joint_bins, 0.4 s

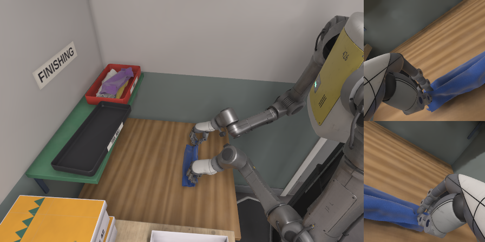R joints 1 17 -45 96 -17 -53 56, 502 -102 63, 8 9 -99, 100 4 9, 0, tips 19 50 130, 24 64 135, 6 63 134, -11 60 131. L joints -1 18 -55 99 -31 -69 81, 448 101 65, 9 -3 -99, -96 -26 -8, 0, tips 18 -49 132, 27 -62 136, 6 -59 135, -11 -55 132. Torso joints 938. Base. Camera 363 647 885, 22 -71 -66, -94 -33 4

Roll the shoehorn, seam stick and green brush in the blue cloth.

134 126 129 123 132 127 127 0 128 128 128 128 128 128 128 128 128 128 128 128 132 128 131 125 132 131 126 0 129 128 127 128 128 128 128 128 128 128 128 128 128 128 128 128
